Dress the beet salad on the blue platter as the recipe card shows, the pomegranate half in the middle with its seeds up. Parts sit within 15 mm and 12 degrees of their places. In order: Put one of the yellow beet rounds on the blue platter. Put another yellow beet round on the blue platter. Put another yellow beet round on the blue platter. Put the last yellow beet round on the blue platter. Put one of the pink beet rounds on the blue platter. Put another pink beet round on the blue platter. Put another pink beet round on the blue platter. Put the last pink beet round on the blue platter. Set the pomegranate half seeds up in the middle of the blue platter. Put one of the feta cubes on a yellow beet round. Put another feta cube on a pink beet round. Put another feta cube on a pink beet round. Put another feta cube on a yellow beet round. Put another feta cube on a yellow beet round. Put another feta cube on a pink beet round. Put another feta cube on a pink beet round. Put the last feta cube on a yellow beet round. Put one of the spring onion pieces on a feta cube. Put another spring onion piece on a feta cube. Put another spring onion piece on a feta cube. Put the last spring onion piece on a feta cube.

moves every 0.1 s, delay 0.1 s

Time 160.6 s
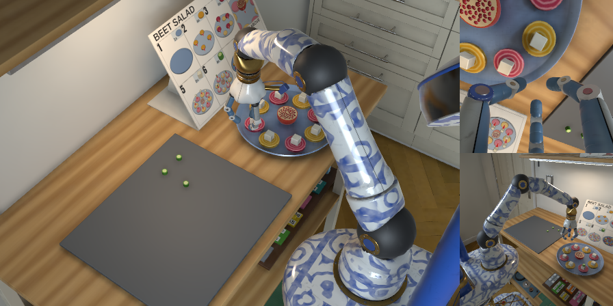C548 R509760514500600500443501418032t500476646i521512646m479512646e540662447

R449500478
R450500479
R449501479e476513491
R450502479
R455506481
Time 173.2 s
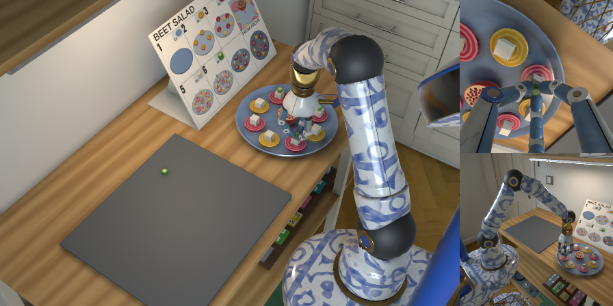C548 R545766509500600500442500418011t500486647i511506646m488507646e554655444

hold
hold
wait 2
R500501500
Re496500499
hold
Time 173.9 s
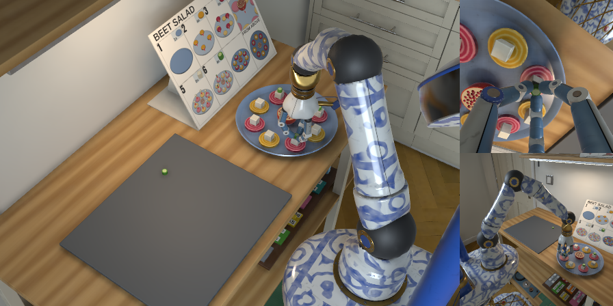C548 R545767509500600500443500418011t500486647i511506646m488507646e554655444

hold
hold
R500500500t500504498i495498498m505497498
Rt500501499i498499499m502499499
Rt500499500i501500500m499500500
Rt500499500i501501500m499501500
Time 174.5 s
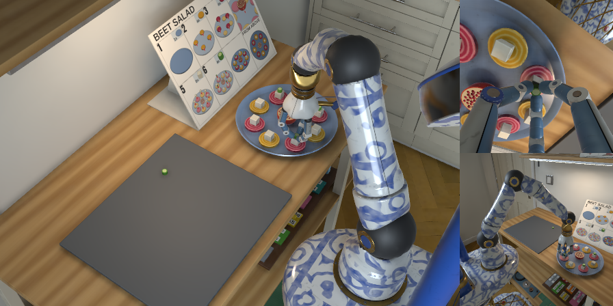C548 R545767509500600500443500418011t500486647i511507646m488507646e553655444

Rt500498500i502501500m498501500
R499498500t500498500i502501500m498501500
R499492499t500494500i505503500m494503500
R496485498t500492500i508505500m492504500
R482483495
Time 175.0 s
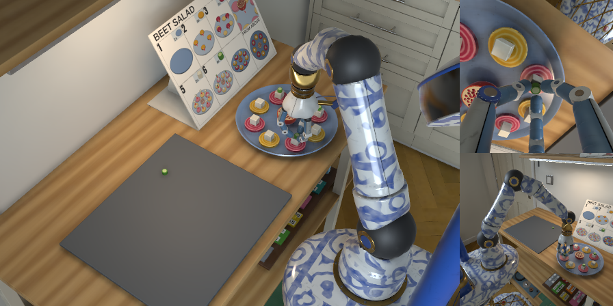C548 R545766508500600500443500418018t500482647i514508646m485509646e554655443

R466486491
R454492487
R450496485
R448499485
R448500485
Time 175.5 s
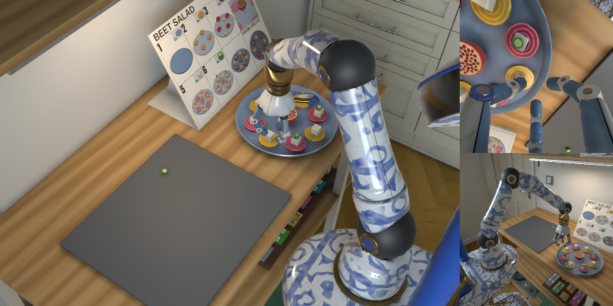C548 R526760503500600500442500418032t500476647i521512646m479512646e549654438

R449500485
R448500485
R448500485
R448500485e475512495
R448500485
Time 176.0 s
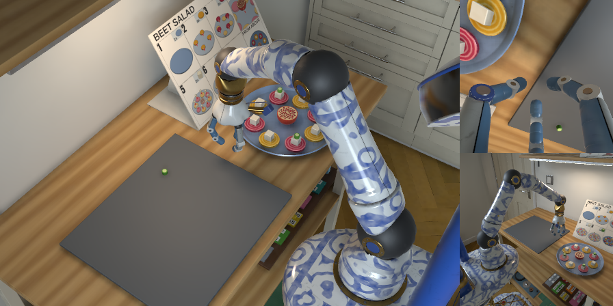C548 R498760495500600500442500418033t500476647i521512646m479512646e538658436

R448501484
R448501485
R449502486
R454506487
R462510488
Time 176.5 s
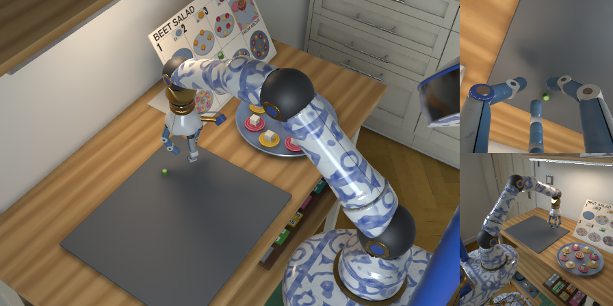C548 R469760487501600500442500418033t500476647i521512646m479512646e523667435

R475513493
R487514497
R495509499
hold
R500500500
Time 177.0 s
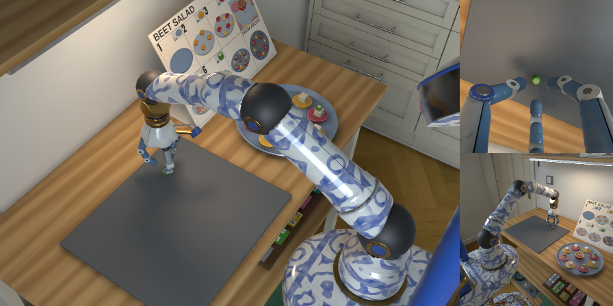C548 R457766484500600500442500418033t500476647i521512646m479512646e516675435

hold
R500502500t500503500i498499500m502499500
R500510500t500505500i496498500m504498500
R501519500t500505500
R501520500t500505500i496497500m504498500
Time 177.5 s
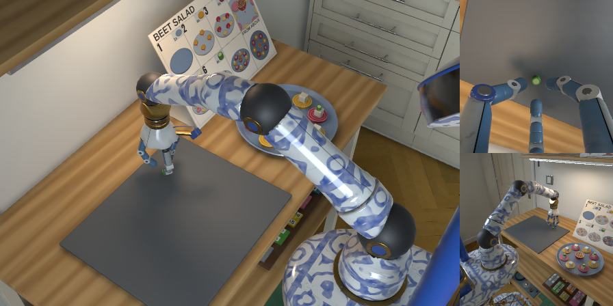C548 R457768484500600500443500418029t500478647i520512647m480511646e515676435

R500516499t500505500i496497500m504498500
R500508500t500505500i496497500m504498500
Rt500505500i496498500m504498500
Rt500505500i496498500m504498500
R500503499t500505500i496498500m504497500
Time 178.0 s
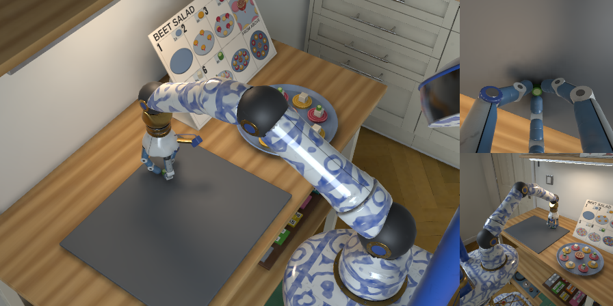C548 R457774484500600500442500418015t500486646i514508646m486509646e514678436

Rt500501500i499500500m501499500
R500503499500500499500t500503498i495497497m505497497
R500498499t500505497i493496496m507496496
R501491500
R505480503i494497497
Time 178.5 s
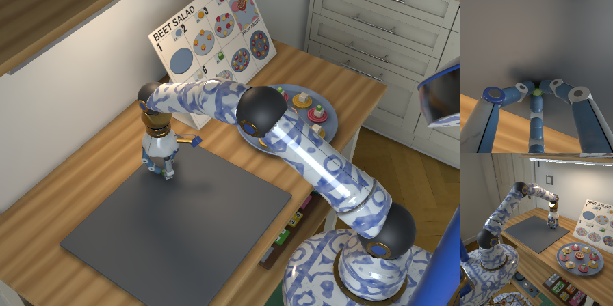C548 R457774484500600500442500418011t500488646i512507646m487507646e514678436

R508475506
R506483505
hold
R500500500
hold
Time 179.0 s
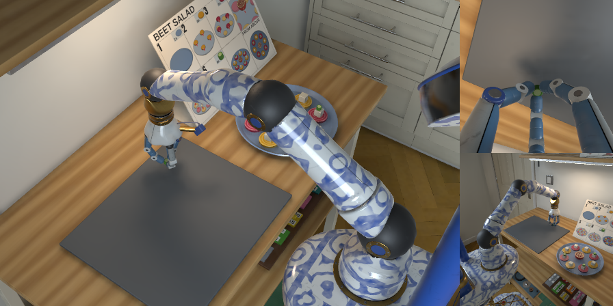C548 R459766485500600500442500418011t500488646i512507646m487507646e517674436

R502499501
R509493506
R519487514e509490501
R530488522e514489505
R538493528e518490510
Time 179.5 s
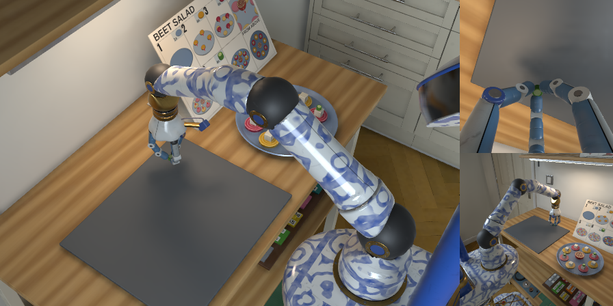C548 R463763488500600500443500418011t500488646i512507646m487507646e519672436

R542497532e519491513
R543499532e518493514
R542499531e517495514
R543500532500500500500e517497515
R543500532e516499516
